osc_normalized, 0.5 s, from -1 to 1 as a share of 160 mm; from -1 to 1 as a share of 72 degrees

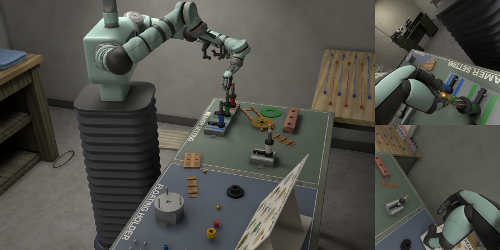R 457 -334 1392, 0 0 -100, 100 0 0, 14, tips 14 21 91, 14 58 92, 5 36 62. L 506 109 1080, 0 0 -100, 53 84 0, 6, tips 12 -29 104, 20 -49 105, 5 -48 105. Base. Camera 509 -1816 1952, -9 87 -49, 100 9 -3

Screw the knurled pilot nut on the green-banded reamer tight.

[0.001, -0.004, -0.001, 0.000, 0.000, 0.000, 0.64, 0.000, 0.000, 0.000, 0.000, 0.000, 0.000, 0.000, 0.000, 0.000, 0.000, 0.003, 0.002, 0.006, 0.001, 0.402, 1.00, -0.004, 0.057, 0.022, 0.005, -0.039, 0.010, 0.000, -0.022, 0.012, 0.000, 0.000, 0.000]
